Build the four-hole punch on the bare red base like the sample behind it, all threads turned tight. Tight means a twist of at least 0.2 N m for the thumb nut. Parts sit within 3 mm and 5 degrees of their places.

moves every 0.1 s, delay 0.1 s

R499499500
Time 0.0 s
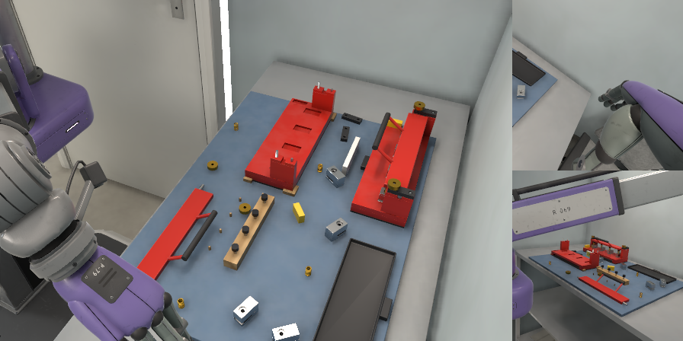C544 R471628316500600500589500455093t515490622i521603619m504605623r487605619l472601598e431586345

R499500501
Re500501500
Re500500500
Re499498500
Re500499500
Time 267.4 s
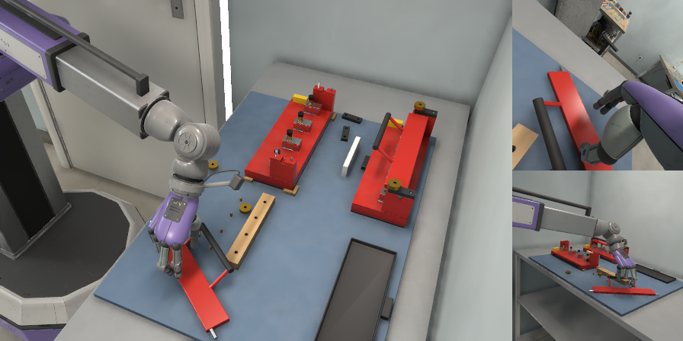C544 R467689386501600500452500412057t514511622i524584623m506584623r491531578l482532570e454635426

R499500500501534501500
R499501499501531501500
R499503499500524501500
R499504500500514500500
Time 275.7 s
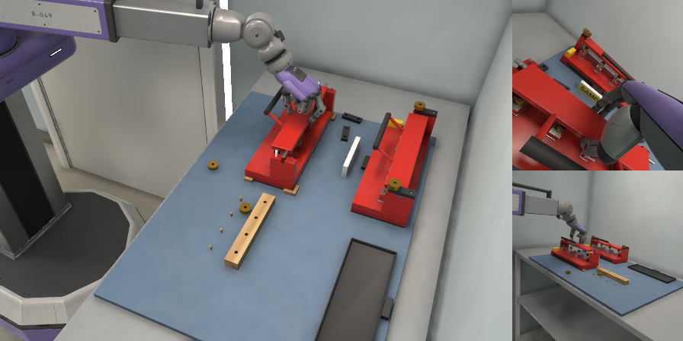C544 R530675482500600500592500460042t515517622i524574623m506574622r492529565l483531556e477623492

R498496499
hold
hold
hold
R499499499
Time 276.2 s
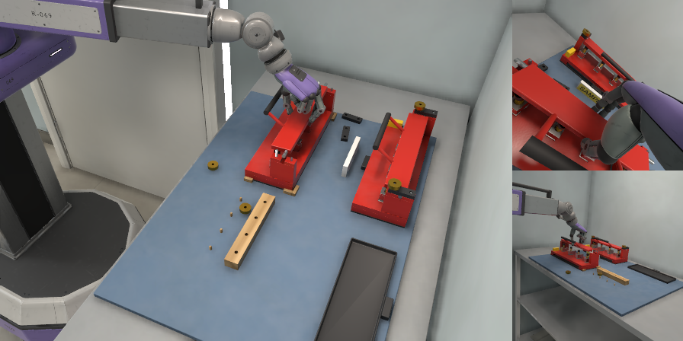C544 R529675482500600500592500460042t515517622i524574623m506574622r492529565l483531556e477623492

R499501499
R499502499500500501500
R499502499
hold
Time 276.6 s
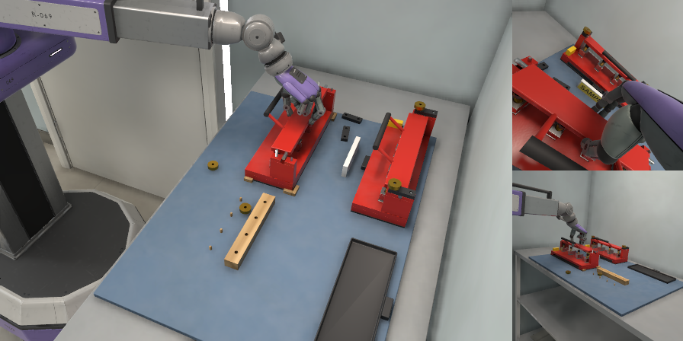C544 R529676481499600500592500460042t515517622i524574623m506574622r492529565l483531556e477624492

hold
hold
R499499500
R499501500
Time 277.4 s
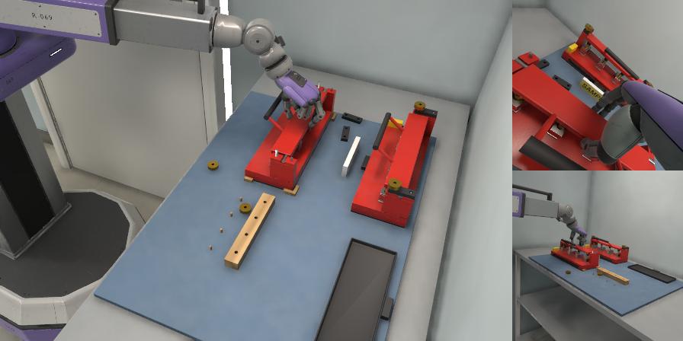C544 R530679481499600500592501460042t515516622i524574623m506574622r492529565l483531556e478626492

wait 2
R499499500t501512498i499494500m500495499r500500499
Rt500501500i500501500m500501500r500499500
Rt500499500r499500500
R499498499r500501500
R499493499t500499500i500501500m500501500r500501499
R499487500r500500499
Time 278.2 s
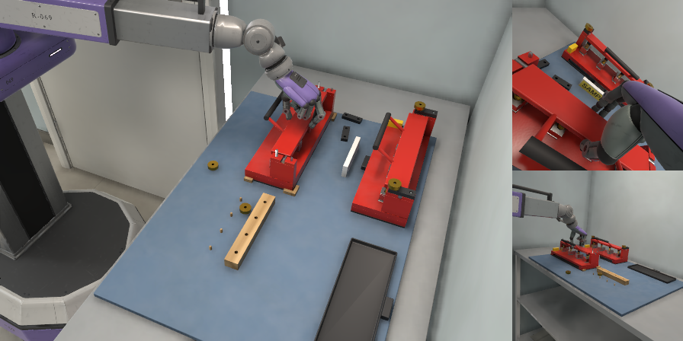C544 R530679481499600500592501460046t515514622i524575623m506576623r492529565l483531556e478626492

R499477500t500496500i500505500m500505500r500499500l500500501
R499472500t500494499i500508500m500508500r500500505l499500502
R498474499t500497499i500508500m500507500r500500506l499500507
R499481500t500499500m500505500r499502509l499501510
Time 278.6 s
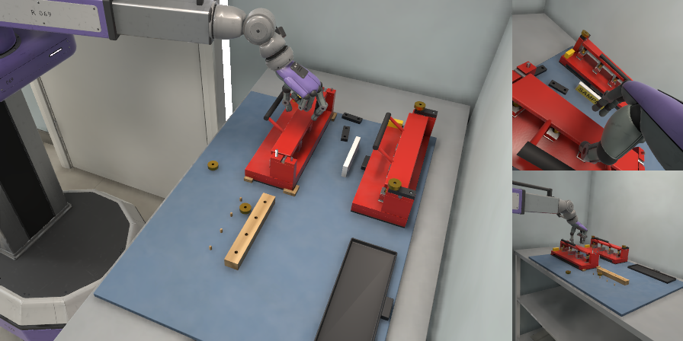C544 R530671481499600500592501460055t515510622i524580623m506580623r492528566l483531557e478620492

R499490500t500501500r499502508l500501507
R499495500l500501506
Rr500501503l500501505
hold
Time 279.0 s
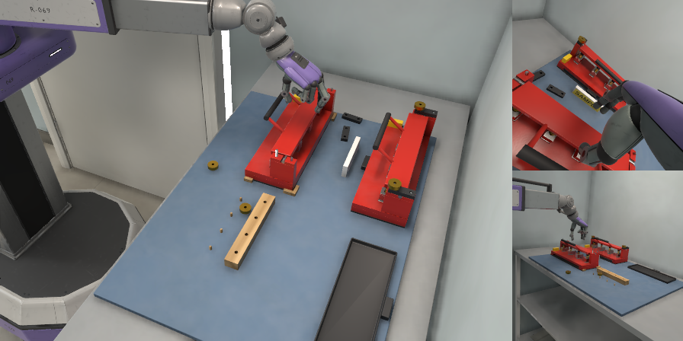C544 R530666481499600500592501460060t515510622i524585623m506585623r491530576l482532566e478616492

hold
Ri500501500m500499500
Rt500495501i498506499m499489498
Rt500488501i495512498m498476492
Rt499483500i494515496m499463479
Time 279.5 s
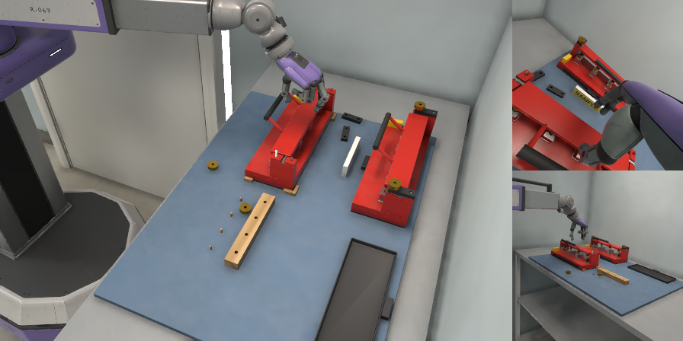C544 R530666481499600500592501460061t515507622i523589622m506578622r492531578l482533570e478615492

Rt500485499i494512496m500466473l500500501
hold
Ri498503499
Rt500499500m501495492
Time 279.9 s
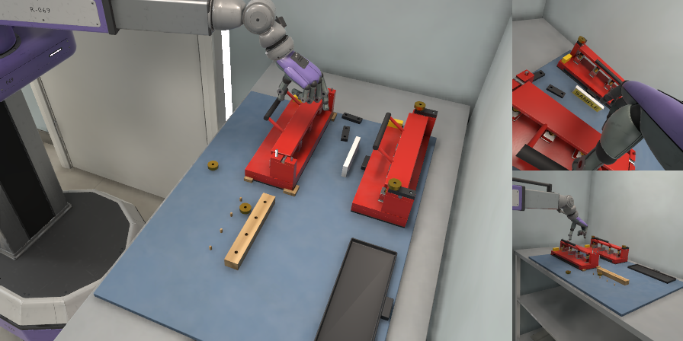C544 R530666481499600500592501460065t515491622i516602619m505542596r492531578l482532570e478615492

Rm501496493
hold
R500496500t500505500i499497501
R501492502t500509500i499494502m500500499
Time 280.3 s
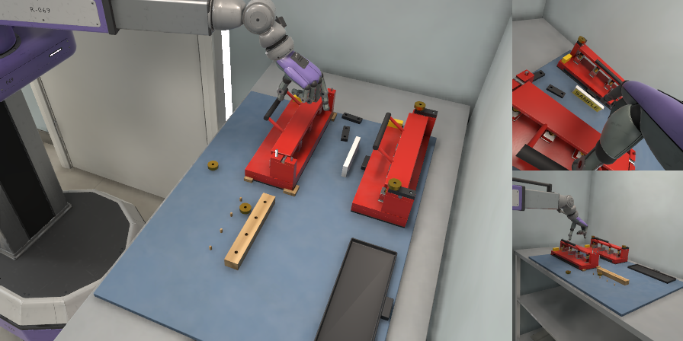C544 R530666481499600500592501460064t515490622i516603618m506536587r492531578l482532570e478615492

R501489504t500511500i500491502
R501488505500499499500t500510499i500492502
R501490503t500510494i500492501
Rt500511488i500492495
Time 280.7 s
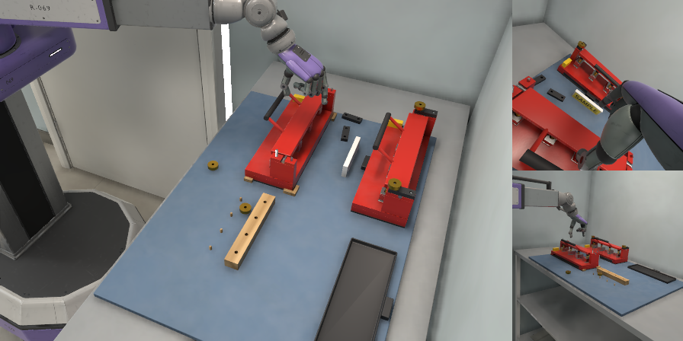C544 R531662483500600500592500461046t515503621i515594621m506536587r492531578l482532570e478613493

R499498500t501510487i500490489
Rt501510490i501490485
Rt501509493i501490488
Rt501510496i501490494
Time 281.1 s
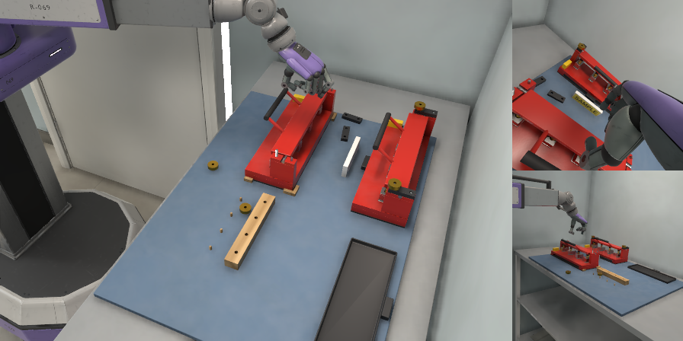C544 R531662483500600500592500461029t516515608i515582611m506536587r492531578l482532570e479612493

Rt501505498i502491498
Rt501504499i501495500 B508500500
Rt500501499i500498499 B521501500
Rt500509497i501492496m500499497r500499497l501499498 B533502500
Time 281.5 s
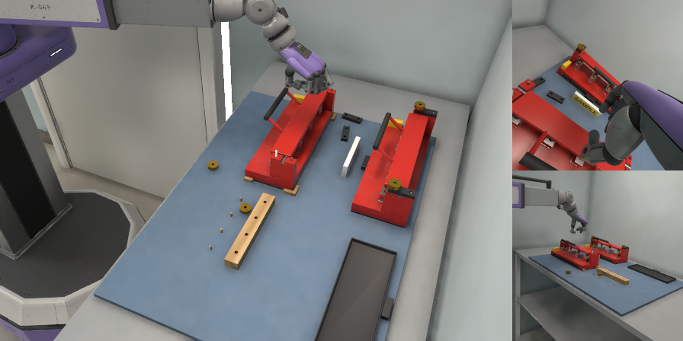C544 R531661483500600500592500461015t517524604i517571605m506536587r492531578l482532570e479612493

Rt500501500i500498500m500500501r500500499l500500501 B540503501
Rt500502499i500496499m500500499l501500500 B539503501
Rt500497501i499503502m500501502r500501501l500501502 B530502500
B515501500
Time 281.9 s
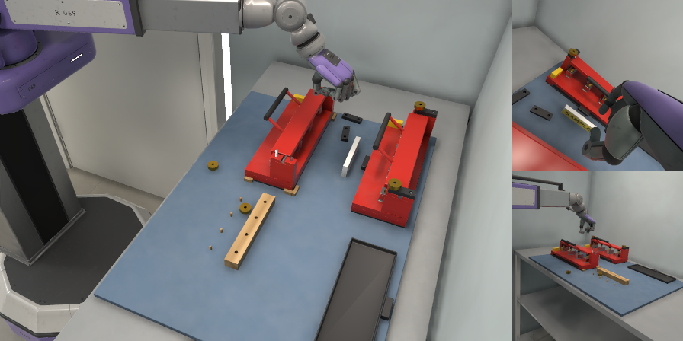C544 R548662476500600500592500461009t517528603i518567604m506536586r492531578l482532570e494612487

R496496501500500500500
R497497501
hold
hold
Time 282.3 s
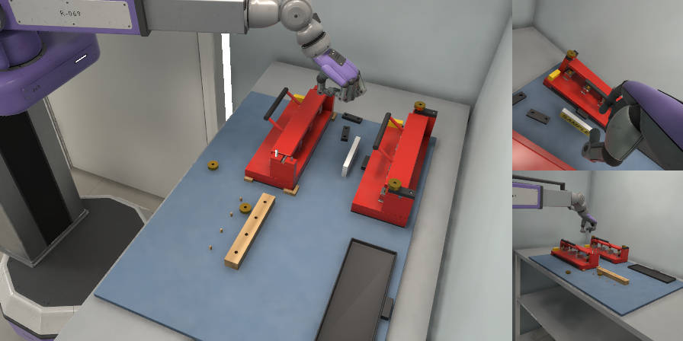C544 R549661476500600500592500461012t517526604i517570605m506537587r492532578l482533571e497611486

hold
hold
hold
R502506504500499500500
R505515509500498500500
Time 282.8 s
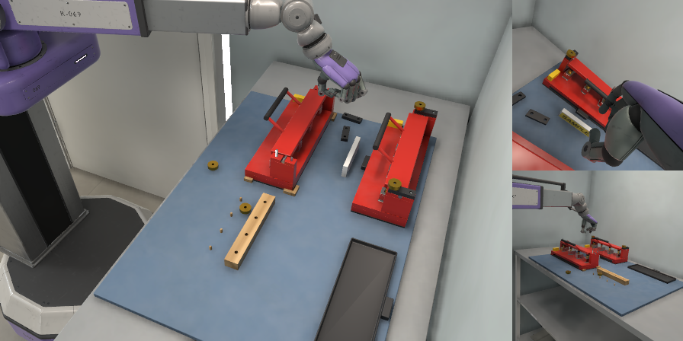C544 R549662476499600500592500461012t517526604i517570605m506537587r492532578l482533571e497612486

R511528517500496499500
R515538524500494499500
R517544527500493499500
R517546527500493499500
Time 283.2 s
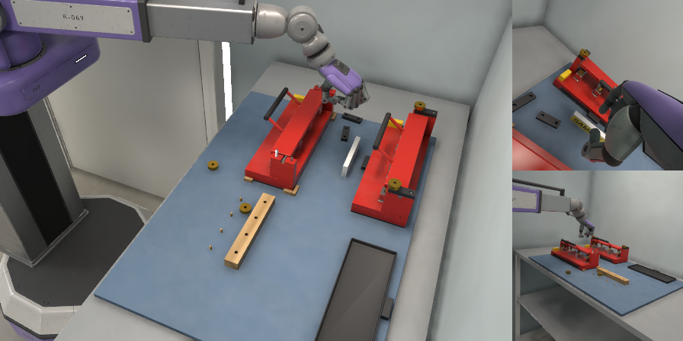C544 R554673482500600500594500466012t517526604i517570605m506537587r492532578l482533571e501621490

R514544523501494499500
R511539517501496499500
R506529509
R502517504500499500500
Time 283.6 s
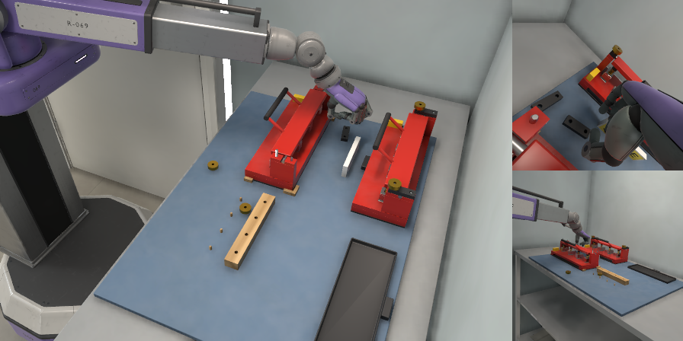C544 R560691492500600500597500474012t517526604i517570605m506537587r492532578l482533571e507637496

R499507500
hold
hold
hold
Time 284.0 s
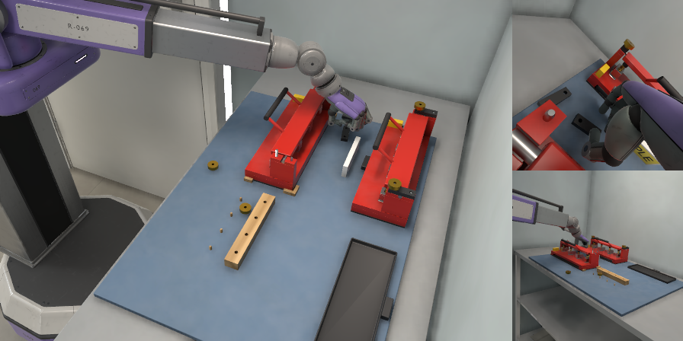C544 R561696493500600500597500475012t517526604i517570605m506537587r492532578l482533571e508641497

R498502500
R497506500
R497511500
R498514500
R499513500
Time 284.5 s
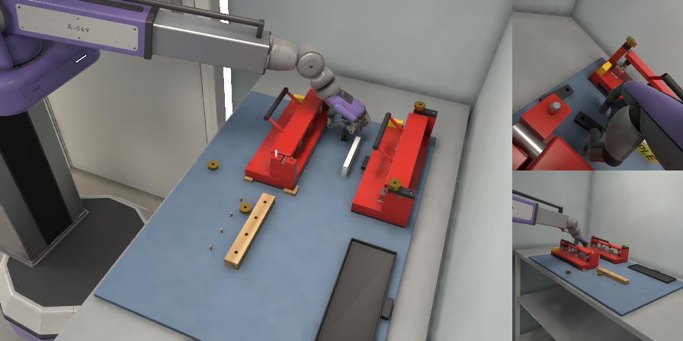C544 R561699493500600500597500475012t517526604i517570605m506537587r492532578l482533571e508644497

R499509500
hold
hold
Rr499499499
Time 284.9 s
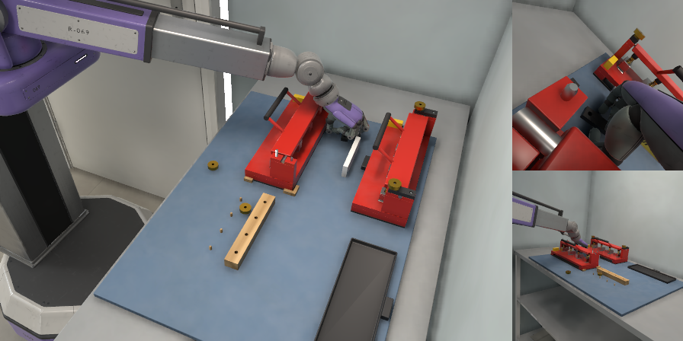C544 R560703493500600500597500475012t517526604i517570605m506537587r492532578l482533571e508647497

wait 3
Rt500503500i500497500
Rt500505501i500495500
Rt500504500r501500500l501500500
Rt501503500i501495499
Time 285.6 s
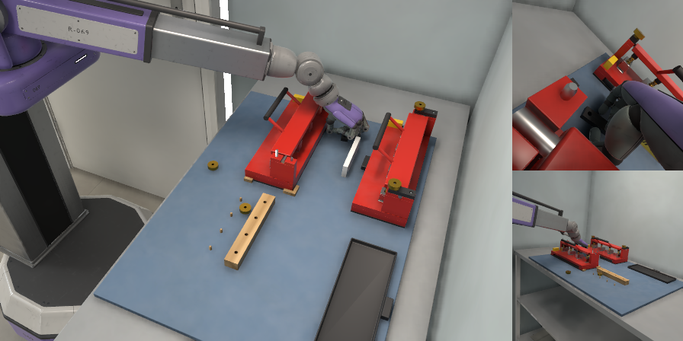C544 R560703493500600500597500475009t517528604i517568605m506537587r491531578l481532571e508647497

Rt500502500i501495499
Ri501495499r500500499
Rt500502500i501495499
Rt500499499i500499499m500500499
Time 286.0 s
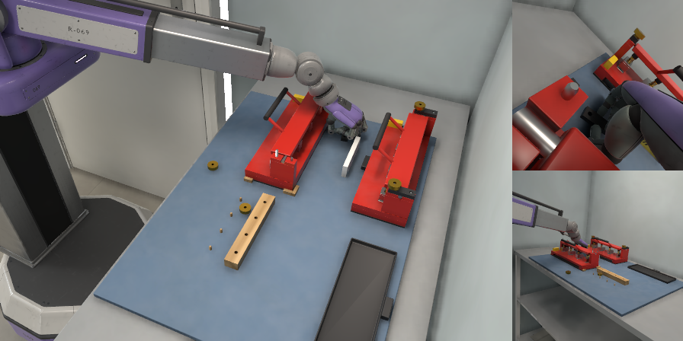C544 R560703493500600500597500475003t518531604i518563605m506537587r492531579l482532570e508647497

Rt500502498i500497498m500499497r500499497l501500498
R499499500500499499500t501505497i501496497m500498496r500499496l501499496
Ri501496498m500498496r500499496l502499496
Rt501505498i501494498m500498496r500499496l502499496
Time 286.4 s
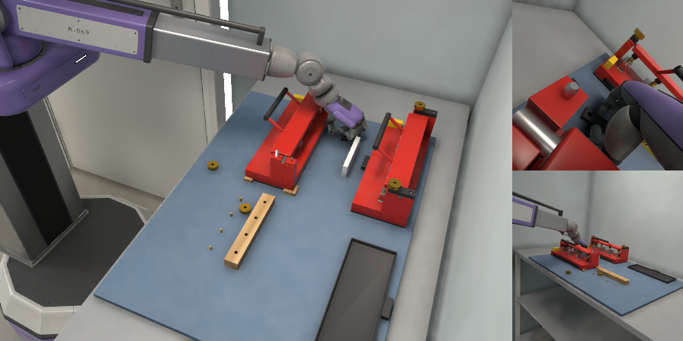C544 R560703493500600500597500475002t517531603i519561604m506536585r492531577l482532569e508648497

Rt500505498m500498496r500499496l502500496
Rm500499496r500499496l501499496
Rm500499496r500499496l501499496
R499496499m500499496r500499496l500499496
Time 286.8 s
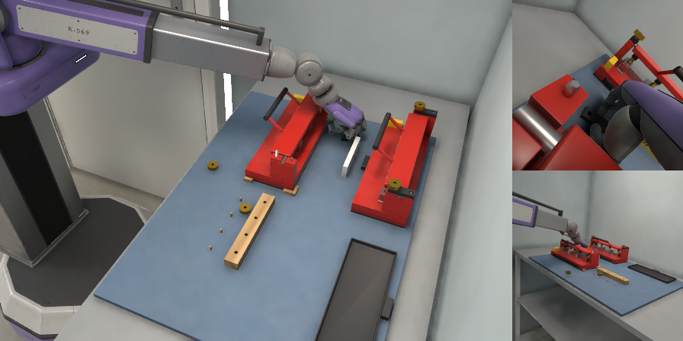C544 R560703493501600500597499476000t518533604i519561605m507533580r492530572l484531563e507648497

R498491500500499500500m500499496r500499496
R497480502500496500500m500499496r500499496
R496467504500491500500m500499496r500500496l500501499
R495454507500486500500
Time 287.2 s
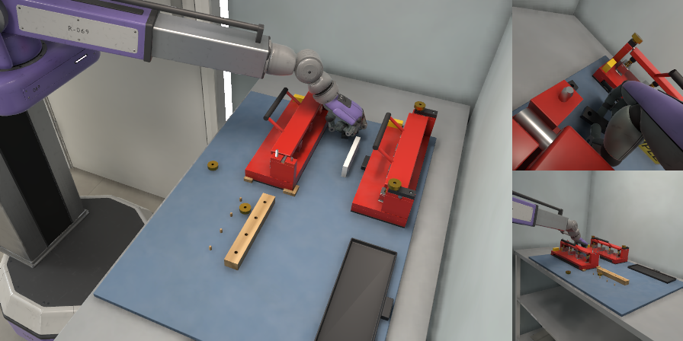C544 R560700494501600500598499478000t518533604i519561605m507532575r492528568l483530559e507645497

R493447509500482501500m500500497r500500497l500501499
R492443510500480500500
R492443510501480500500
R493442510501479500500m500501499r500501498
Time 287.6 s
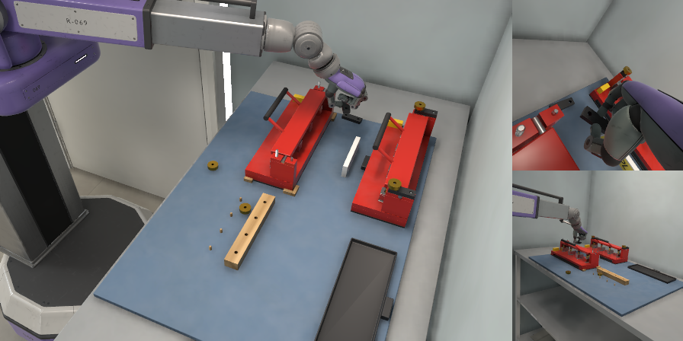C544 R558680497500600499600500501000t518533604i519561605m507532571r492528565l483531557e505627494

R493442510500479501500
R492447510500479501500
R492457511500478500500
R491477513500475500500
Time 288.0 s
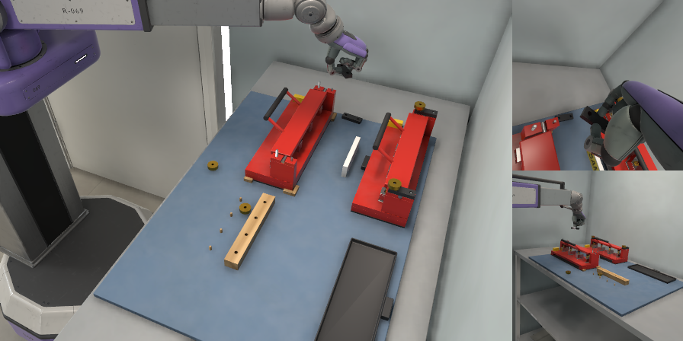C544 R555657501500600499595500530000t518533604i519561605m507533570r492529564l483531557e504608491

R491502515500472501500
R490523516500469501500
R490536516500467501500
R490540515500469501500
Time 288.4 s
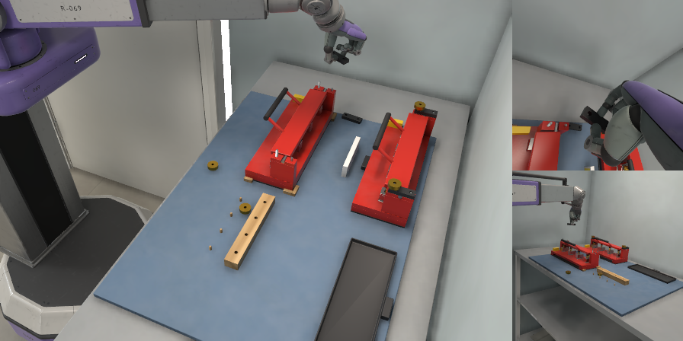C544 R552656507500600498577501563000t518533604i519561605m507533570r492529564l483531557e507606489

R491539514500472501500
R492531511501479501500
R495520506501487501500
R497511502500494500500
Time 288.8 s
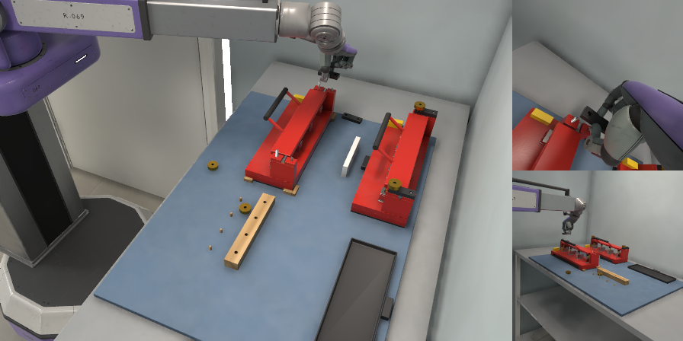C544 R549670513500600498550502587000t518533604i519561605m507533570r492529564l483531557e513619489

hold
hold
hold
R499500500500499502500
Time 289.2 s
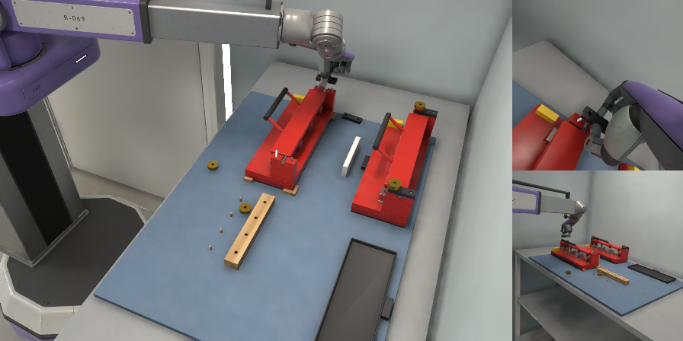C544 R548674514500600498542502591000t518533604i519561605m507533570r492529564l483531557e514622489

R499503500500499504500
R499506500500499503500
R498506500
R498504500
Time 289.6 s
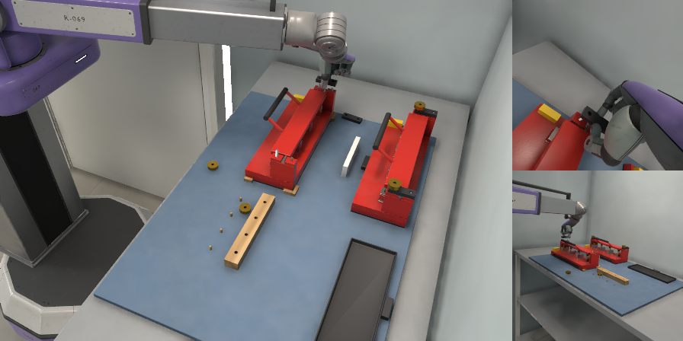C544 R548676514497600498541503591000t518533604i519561605m507533570r492529564l483531557e516623490

hold
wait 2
R499500499500499500500
R499501499
R499504499
